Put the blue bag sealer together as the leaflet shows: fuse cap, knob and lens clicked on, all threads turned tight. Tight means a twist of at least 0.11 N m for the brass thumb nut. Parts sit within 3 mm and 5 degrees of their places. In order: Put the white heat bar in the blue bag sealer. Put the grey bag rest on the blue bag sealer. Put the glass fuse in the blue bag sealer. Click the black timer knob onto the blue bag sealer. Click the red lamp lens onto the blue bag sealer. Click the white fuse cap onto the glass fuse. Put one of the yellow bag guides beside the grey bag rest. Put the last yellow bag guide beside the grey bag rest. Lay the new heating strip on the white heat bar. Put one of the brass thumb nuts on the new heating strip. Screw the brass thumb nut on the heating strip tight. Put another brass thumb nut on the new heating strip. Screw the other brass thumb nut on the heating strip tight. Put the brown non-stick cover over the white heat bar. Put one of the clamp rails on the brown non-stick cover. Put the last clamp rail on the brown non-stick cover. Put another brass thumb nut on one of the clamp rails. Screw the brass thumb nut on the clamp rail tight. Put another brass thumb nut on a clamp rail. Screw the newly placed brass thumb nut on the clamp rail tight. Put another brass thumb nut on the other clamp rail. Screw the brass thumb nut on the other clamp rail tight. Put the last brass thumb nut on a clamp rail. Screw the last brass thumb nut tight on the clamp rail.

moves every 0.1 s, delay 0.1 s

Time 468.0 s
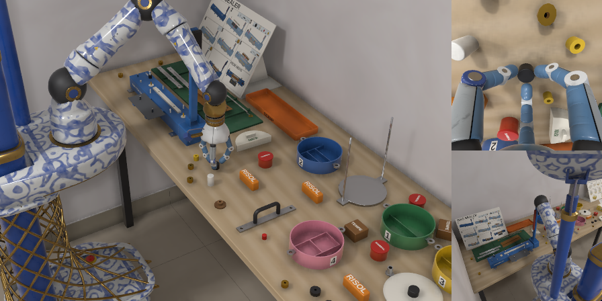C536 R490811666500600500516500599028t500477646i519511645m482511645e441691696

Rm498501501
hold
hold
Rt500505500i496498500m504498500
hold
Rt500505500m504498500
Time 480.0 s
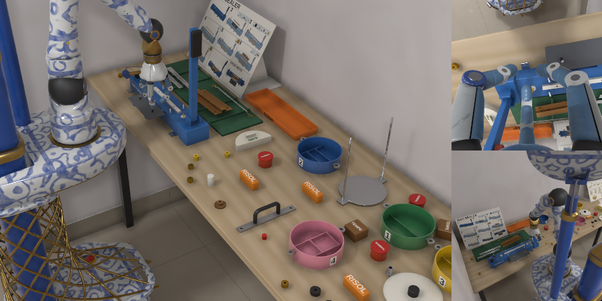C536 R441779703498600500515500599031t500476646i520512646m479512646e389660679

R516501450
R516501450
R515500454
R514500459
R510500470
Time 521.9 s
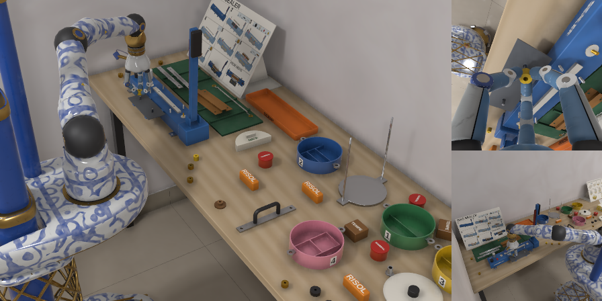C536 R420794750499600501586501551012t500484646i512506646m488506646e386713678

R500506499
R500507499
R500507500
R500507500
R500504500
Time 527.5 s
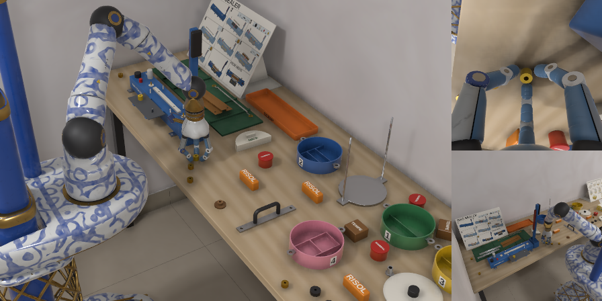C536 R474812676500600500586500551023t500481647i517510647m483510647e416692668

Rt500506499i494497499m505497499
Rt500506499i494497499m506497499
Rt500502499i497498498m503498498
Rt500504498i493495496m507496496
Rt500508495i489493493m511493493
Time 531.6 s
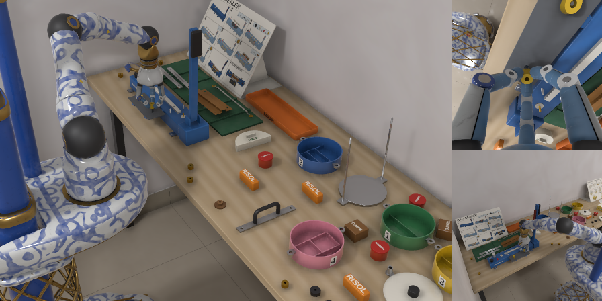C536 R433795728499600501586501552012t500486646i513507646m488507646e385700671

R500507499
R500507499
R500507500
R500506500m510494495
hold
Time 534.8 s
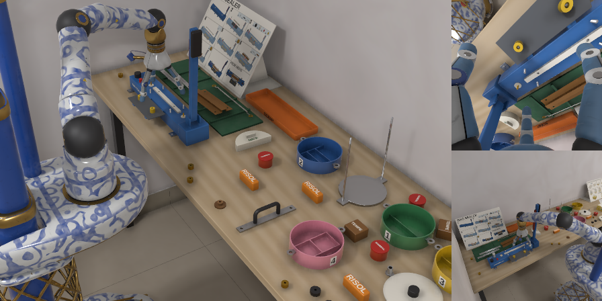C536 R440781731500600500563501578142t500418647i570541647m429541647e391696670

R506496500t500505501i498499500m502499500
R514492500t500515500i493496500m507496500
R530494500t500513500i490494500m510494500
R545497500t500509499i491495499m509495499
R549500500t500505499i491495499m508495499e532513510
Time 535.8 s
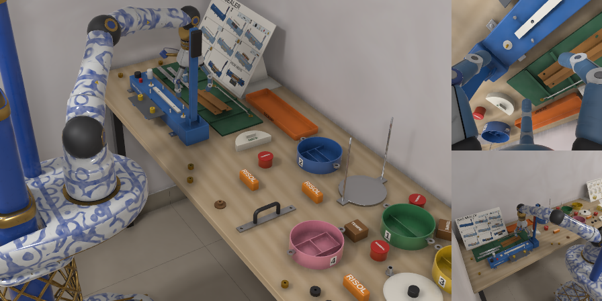C536 R468779732499600499563501578095t500440646i546527647m453527647e412702675

Rt500508500i490494496m510494498
Rt500508500i490494493m510494494
Rt500508500i489494489m510494490
Rt500509499i489494489m511494488 B503502500
Rt500511494i490494493m510495492 B510508500
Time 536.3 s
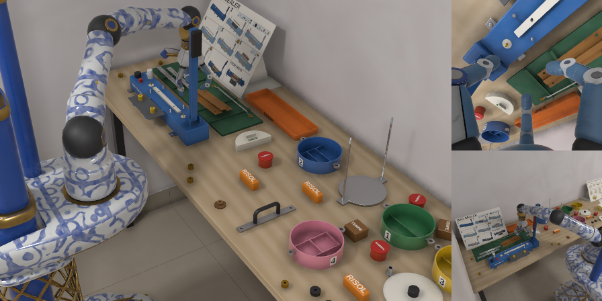C536 R468779732500600500563500578060t500453646i529517636m470517637e412702676

Rt500512490i491495497m509495496 B520515500
Rt500513488i491495499m508495498 B528522500
Rt500511492i495497500m505497499 B532526500
Rt500508496i495497500m505497500 B533527500
Rt500506499m505497500 B532525500
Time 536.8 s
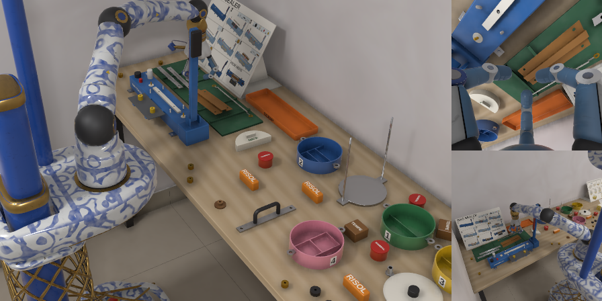C536 R475779750499600500563501578032t500472633i518511633m480511633e418702694

Rt500505500 B528522500
Rt500505500 B521516500
Rt500507500 B511509500
hold
Rt500502498i497498498m503498498
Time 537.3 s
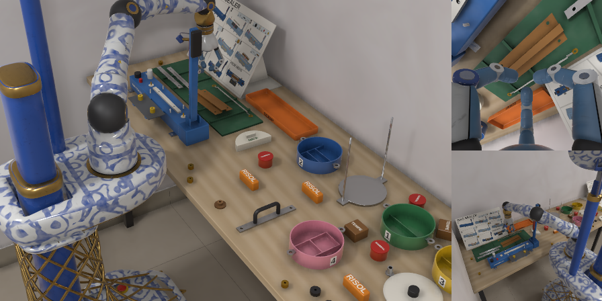C536 R479779761499600500563501578021t500481633i516509633m484509633e423702705

Rt500501500i499500500m500500499
Rt500501500m499500500
Ri501501501m499501501
hold
hold
R508500499500499500500
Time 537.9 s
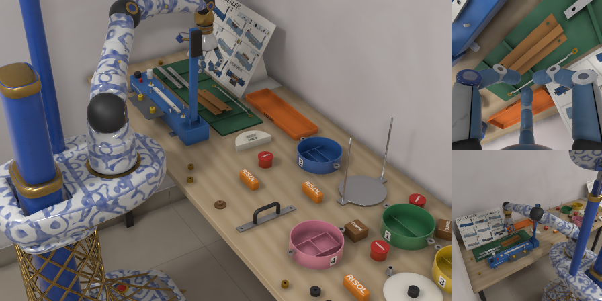C536 R479779761499600500563501578019t500482633i515509633m485509633e423702705

R517500497500496500500
R530500495500487500500
R540502494500479500500
R544510493500475500500
R541518494500473500500
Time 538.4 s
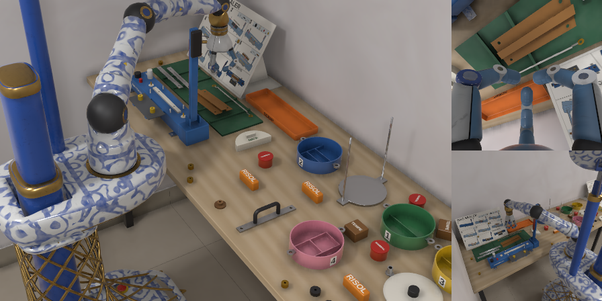C536 R496781759499600499538501593020t500482633i515509633m485509633e438707704

R532529496501472500500
R522539497501474500500e519522502
R511541498501481499500e508520505
R504537500501489499500e502516505
R501526500
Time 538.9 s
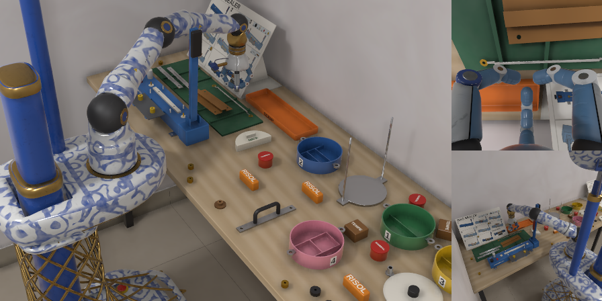C536 R507801757500600500498500600020t500482633i515509633m485509633e448719706

R500515500
R499507499500500500500
hold
R500500500
hold
R500500500
R499505500
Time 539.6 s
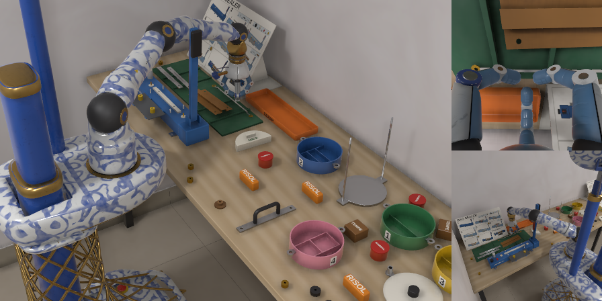C536 R507805757500600500497500600020t500482633i515509633m485509633e448721706

R498512501
R498515501501500499500
R499516500
R499513500
R500509500
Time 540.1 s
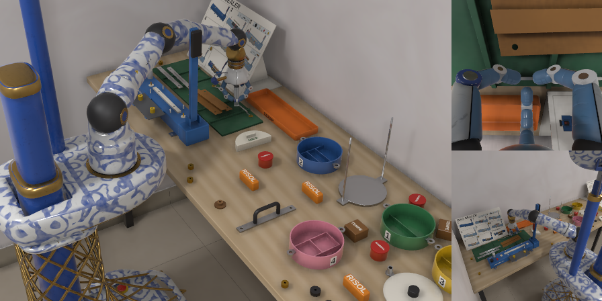C536 R506812758500600501497499600020t500482633i515509633m485509633e448724707

R500504500
hold
hold
Rt500505500i496497500m504497500
hold
Rt500505500i496497500m504497500
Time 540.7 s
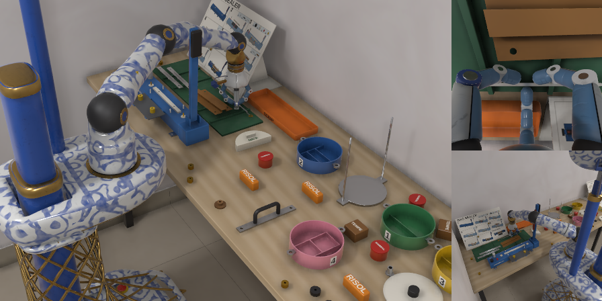C536 R506814758500600501497499600015t500485633i514508633m486508633e448724707

Rt500504500i495497500m505498500
Rt500504500i495498500m505498500
Rt500505500i495498500m500500499
Rt500505499i495497499m499500499
Rt500500499i494497499m500500499
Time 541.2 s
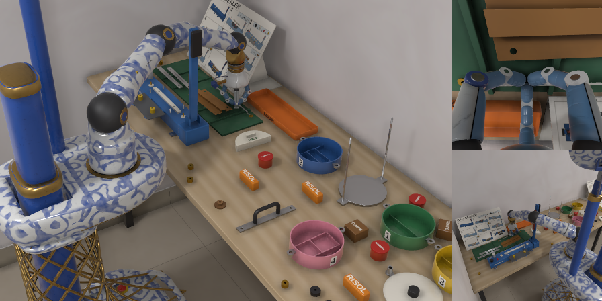C536 R506814758500600501497499600005t500491633i509504634m489507633e448724707

Rt500501498i497499497m506497497
Rt500502498m507496496
Ri497499497m506496497
hold
Rt500501499i498500498m504498498
hold
Ri497499498
R500497500t500502499m505497497
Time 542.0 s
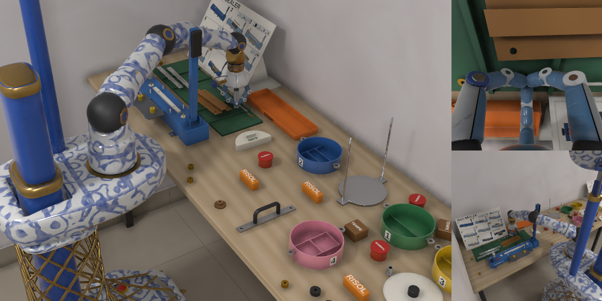C536 R506814758501600501497499600003t500492631i507503632m490506633e448724707

R500492500
R500481500t500501500i498500499m503498499
R500467500
R499457499
R498450499e495479495
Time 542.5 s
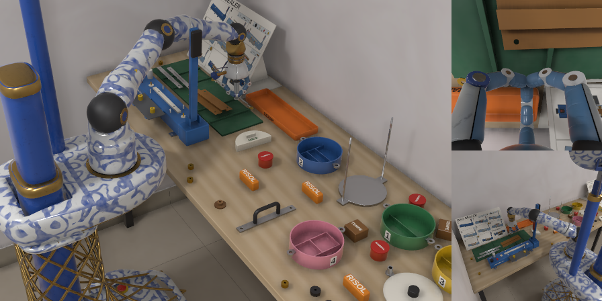C536 R506800758501600501497499600001t500492632i507503632m492505632e446716705

R490451497
R476457494i497499498m503498498
R464468490t500502499
R455482488499501501500
R450492487e457472491
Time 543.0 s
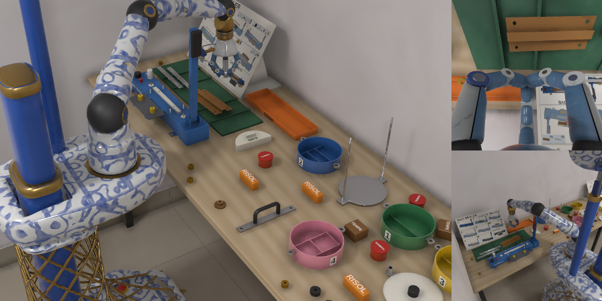C536 R492780754501600501498499600001t500492632i507504632m492505632e431698701

R448497486e457475489
R448500486e461477486
R449501486e464480484
R450506487e467484485
R451515488e471489487
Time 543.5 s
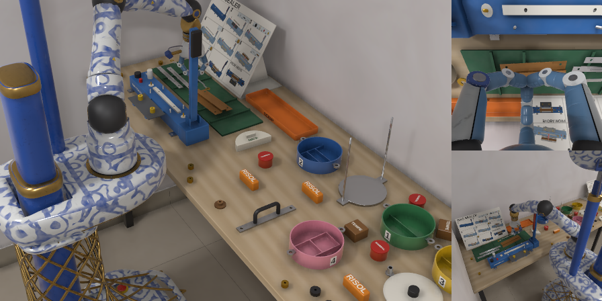C536 R463780746501600501498499600001t500492632i507504632m492505632e410685693

R461526490e479498495
R476535493e489508505
R489534497e497511510
R497525499e501510509
R500513499e501506506
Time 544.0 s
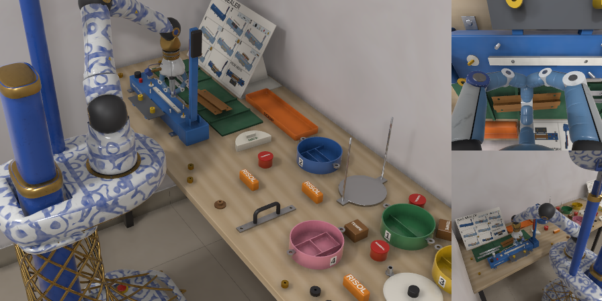C536 R451796743500600500498500600001t500492632i507504632m492505632e404688694

R500505500
hold
hold
R500499499
R499499499
R497500498501500500500
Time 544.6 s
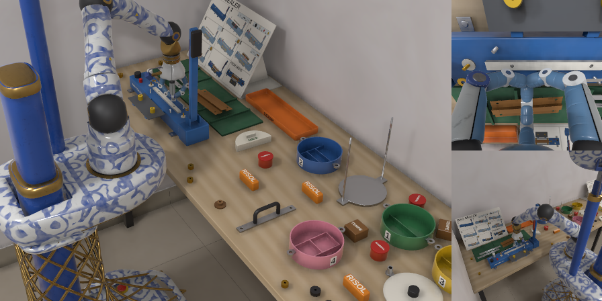C536 R451797743500600500498500600001t500492632i507504632m492505632e404689694

R495501498
R495501497501501500500
R495501497502501499500
R495501497503501499500
R496501498
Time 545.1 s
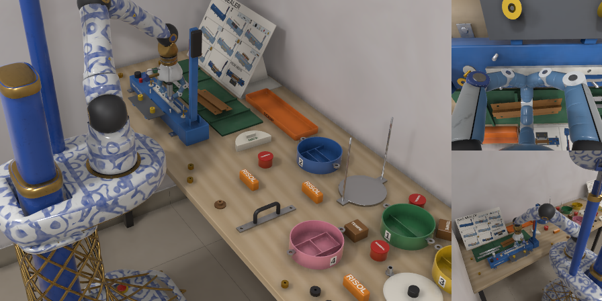C536 R449798741501600503499497600001t500492632i507504632m492505632e402686692

R499502500
R500504500
R500504500
R500505500
R500505500
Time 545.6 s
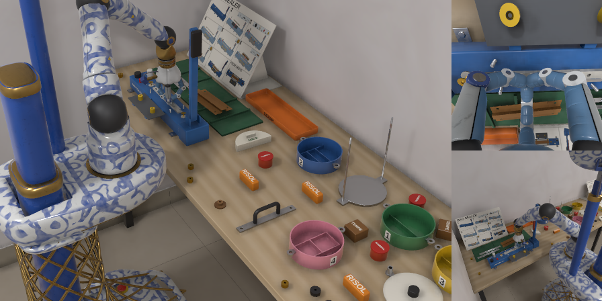C536 R448800741501600504499496600001t500492632i507504632m492505632e402687693

R500505499
R500504499
hold
hold
hold
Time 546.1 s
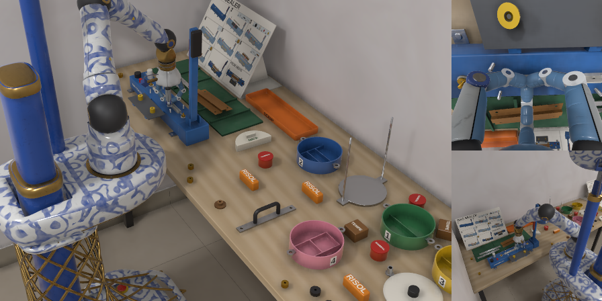C536 R448802741501600504499496600001t500492632i507504632m492505632e403688694

Rt500500499i498499498m502499498
Rt500496500i502502499m498501499
Rt500493501i506504500m495503500
Rt500492501i507505501m494503501
Rt500495501m495503502
hold
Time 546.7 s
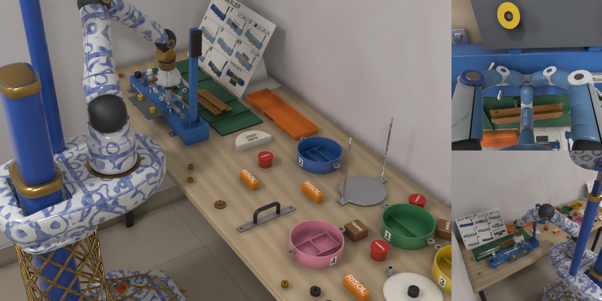C536 R448802741501600504499496600015t500484632i513508632m487508632e403688694

Rm499501500
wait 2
R500499500
R500495500
R500489500
R500479500500503500500
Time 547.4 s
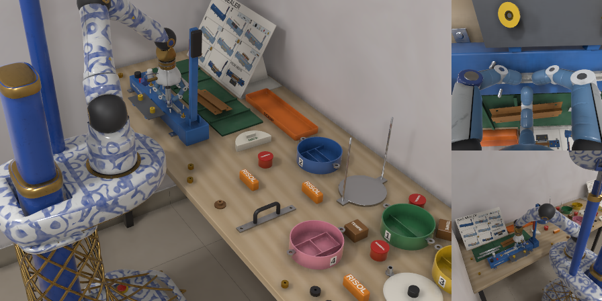C536 R448799741501600504500496600017t500484633i514508633m486508632e403686692

R499469500500506500500
R500467498499515501500e490491488
R501470495498525501500e488496492
R502477491498528501500e490497494
R504485487498525501500
